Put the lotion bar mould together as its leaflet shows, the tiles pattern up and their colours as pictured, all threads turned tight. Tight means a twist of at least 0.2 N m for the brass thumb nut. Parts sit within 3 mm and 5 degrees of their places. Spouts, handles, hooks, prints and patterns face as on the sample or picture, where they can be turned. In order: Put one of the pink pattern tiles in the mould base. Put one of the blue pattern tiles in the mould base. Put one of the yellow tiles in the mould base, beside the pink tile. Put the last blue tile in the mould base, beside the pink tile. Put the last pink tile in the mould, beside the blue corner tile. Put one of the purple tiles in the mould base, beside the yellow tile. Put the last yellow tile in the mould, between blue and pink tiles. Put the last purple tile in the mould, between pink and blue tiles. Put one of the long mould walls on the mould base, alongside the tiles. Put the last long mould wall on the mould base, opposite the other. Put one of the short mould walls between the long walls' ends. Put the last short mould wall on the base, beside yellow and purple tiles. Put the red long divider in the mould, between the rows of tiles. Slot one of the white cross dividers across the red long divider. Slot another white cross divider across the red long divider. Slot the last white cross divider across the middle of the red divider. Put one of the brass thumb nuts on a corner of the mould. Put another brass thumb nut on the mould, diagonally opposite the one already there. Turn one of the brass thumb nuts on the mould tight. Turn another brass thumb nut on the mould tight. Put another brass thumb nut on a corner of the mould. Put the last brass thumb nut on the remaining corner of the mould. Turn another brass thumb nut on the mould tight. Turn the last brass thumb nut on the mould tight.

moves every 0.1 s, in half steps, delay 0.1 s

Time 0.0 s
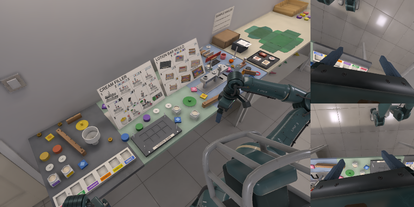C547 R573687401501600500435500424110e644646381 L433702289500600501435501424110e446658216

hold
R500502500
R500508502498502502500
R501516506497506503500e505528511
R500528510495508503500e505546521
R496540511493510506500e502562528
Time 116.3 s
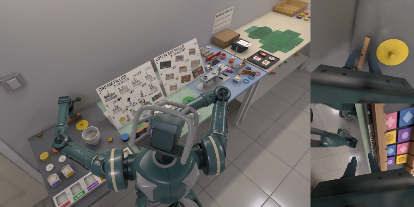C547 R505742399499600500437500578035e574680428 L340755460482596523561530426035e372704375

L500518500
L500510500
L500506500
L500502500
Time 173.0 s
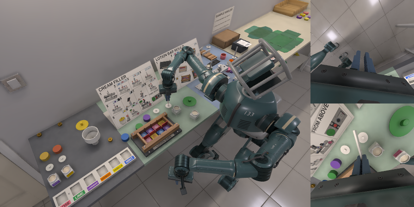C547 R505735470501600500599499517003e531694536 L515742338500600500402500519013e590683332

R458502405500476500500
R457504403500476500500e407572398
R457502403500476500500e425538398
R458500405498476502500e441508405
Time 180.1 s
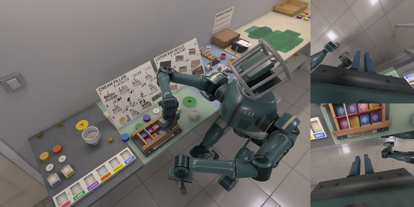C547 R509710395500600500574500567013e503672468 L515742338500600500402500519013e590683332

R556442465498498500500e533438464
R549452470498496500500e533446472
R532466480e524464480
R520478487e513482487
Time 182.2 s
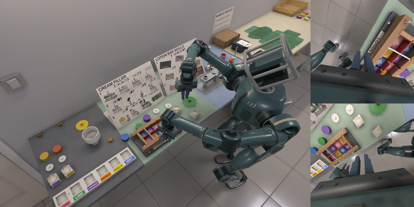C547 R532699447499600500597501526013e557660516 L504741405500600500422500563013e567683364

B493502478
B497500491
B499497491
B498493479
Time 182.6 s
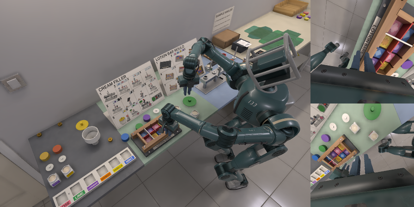C547 R534699452500600500598500521013e563660520 L504742412500600500425500567013e565683369

B495490464
B493486451
B491483441
B490480433
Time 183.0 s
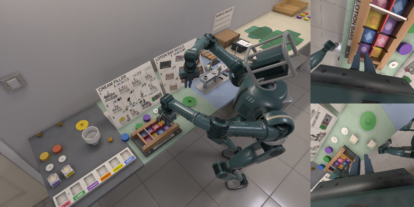C547 R539699474500600500600500507013e577660537 L503742438500600501436500576013e558683387

B489479430
B489479429
B490481432
B491482437
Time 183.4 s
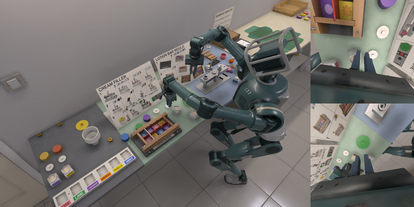C547 R552699506500600500599500486013e603660558 L510742479500600500454500589013e552683416

B492485446
B494488458
B496492471
B498496486
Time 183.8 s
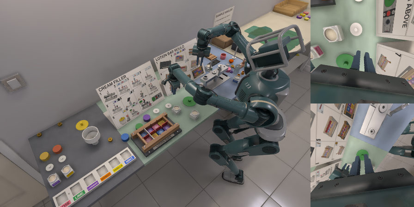C547 R564699524499600500596501472013e622660569 L519742503500600500466500594013e551683435

hold
hold
hold
hold
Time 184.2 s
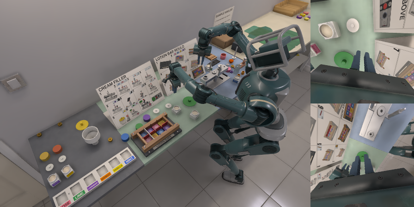C547 R565699524500600500596500472013e623660569 L519742503500600500467500594013e551683435

R500500502500500500512
R505504511
R510508524500502502500
R517514545501504504500
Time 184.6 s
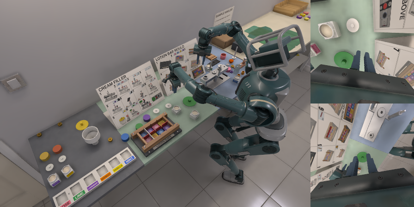C547 R566700527499600500596501471025e624660571 L519742503500600500467500594013e551683435

R525520564503506503500
R531526581503508503500
R533530591503508505500
R536530594503508505500
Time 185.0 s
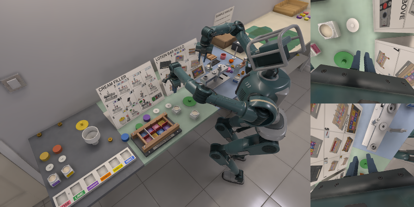C547 R572705544495600502594505466025e636666582 L519742503500600501467500594013e551683435

R536530594503508505500
R536530592503508505500
R536530592503508505500
R536530594503508505500e569536525
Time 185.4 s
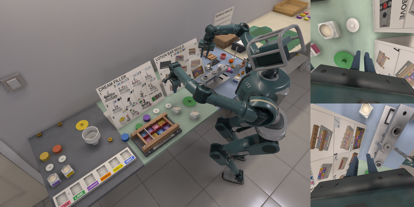C547 R580712564491599505591510461025e651675591 L519742503500600500467500594013e551683435

R536530594503508505500e568534519
R537528592503508505500
R537530592503508505500
R536532592503508503500
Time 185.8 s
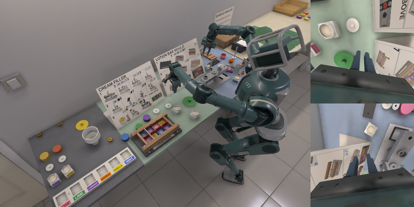C547 R588718585487599507588515455025e666684595 L519742503500600501467500594013e551683435

R536530592503508503500
R536530592503508505500
R537530592504510507500
R538530594503510505500
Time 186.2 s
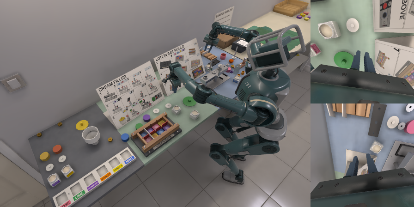C547 R596725606483598510584520450025e677692596 L519742503500600501467500594013e551683435

R536530594503508505500
R534528593505508505500
R532528593505508505500
R517522591503508505500
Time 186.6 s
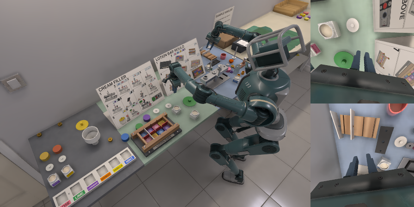C547 R603732627480597514580524446025e683697595 L519742503500600501467500594013e551683435

R500518588503508505500
R475512586505508505500e454474506
R457510582505508505500
R449514573505506505500
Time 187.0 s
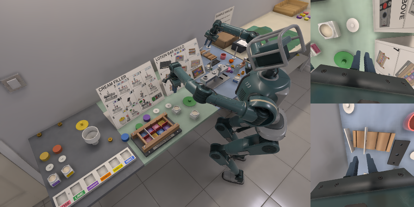C547 R599735647477596517576528441025e674692596 L519741503500600500467500594013e551683435

R450530559503504503500
R458536540
R469538526
R480528513
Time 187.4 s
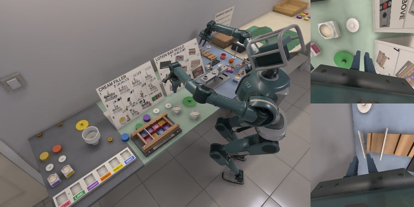C547 R591743657477595518574530440025e659692596 L519742503500600500467500594013e551683435

R491516504
hold
hold
hold
hold
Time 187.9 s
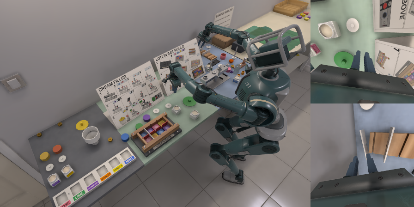C547 R590745657476595519574530440025e658693596 L519742503500600500467500594013e551683435

R500502500
hold
R500504500
R498510498
R498520498
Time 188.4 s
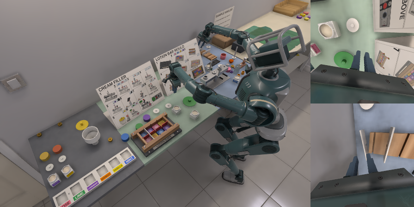C547 R589746657476595519574530440025e658693596 L519742503500600500467500594013e551683435

R498526498
R500530500
R500532500
R500528500
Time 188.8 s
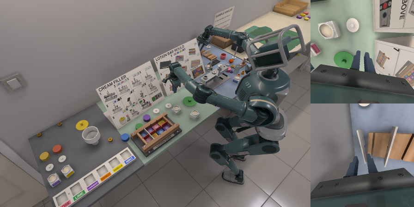C547 R589753657476595519574530440025e658695596 L519742503500600500467500594013e551683435

R500522500
R500514500
R500510500
hold
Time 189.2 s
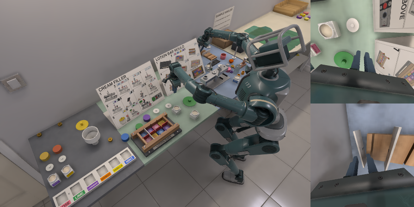C547 R589756657476595519574530440025e658697596 L519742503500600500467500594013e551683435

hold
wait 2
R502500498502500500475
R503500495
R503500497
